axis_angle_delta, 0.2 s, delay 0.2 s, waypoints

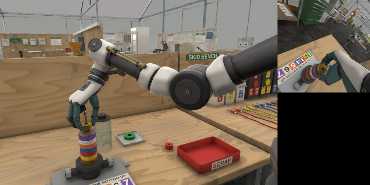R 618 -212 169, 0 0 -100, 36 93 0, 27, tips 16 25 124, 24 68 125, 6 67 125, -10 41 57, -22 42 51. Base. Camera 227 232 413, 41 -88 -24, -91 -41 -1

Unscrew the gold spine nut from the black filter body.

position: 0.0 -0.1 0.0; rotation: 0.31 -0.21 -0.93 0.4; gripper: 3.9; thumb: -0.1 -0.7 0.0; index: 0.0 0.7 0.0; middle: 0.0 0.7 0.0; ring: 0.1 -0.1 0.2; little: 0.1 -0.1 0.1
base: 0.1 0.0 0.0
